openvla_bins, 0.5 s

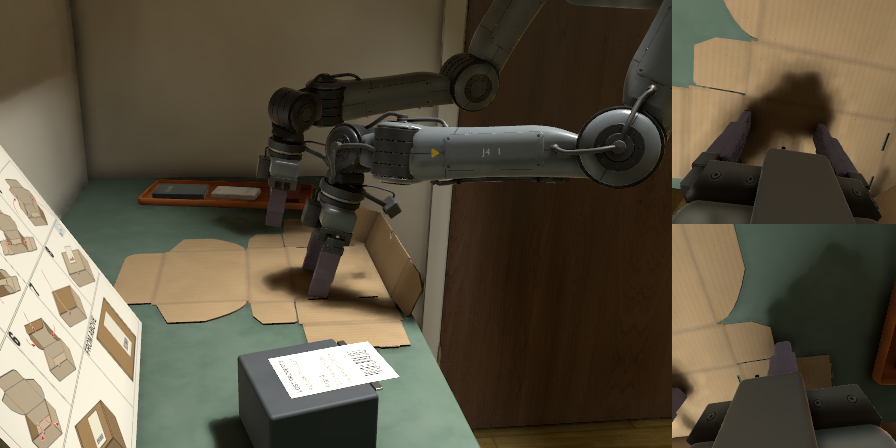R -116 -9 1274, -19 94 30, -14 -32 94, 0. L -31 79 1057, -29 92 28, -13 -33 93, 90. Base. Camera 1242, 2 -94 -33

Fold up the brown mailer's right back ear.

122 138 126 129 128 129 1 128 128 128 128 128 128 245 128 128 128
